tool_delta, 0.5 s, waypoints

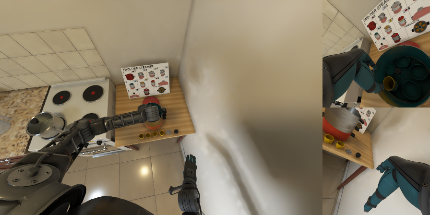R 165 762 -22, 20 98 8, 23 -13 96, 96, tips 15 -12 123, 21 106 124, 4 106 125, -13 107 122. L -118 727 316, -11 99 -7, 58 1 -81, 31, tips 15 -15 124, 15 -78 126, 6 -44 74, -10 -40 66. Base. Head 25 63. Camera 1740, 0 89 45, 100 0 0

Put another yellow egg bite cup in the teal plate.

R500500500500500500500i500500500r500500500 L438524511499538510501t500500500i500500500m500500500r500500500 B500500500
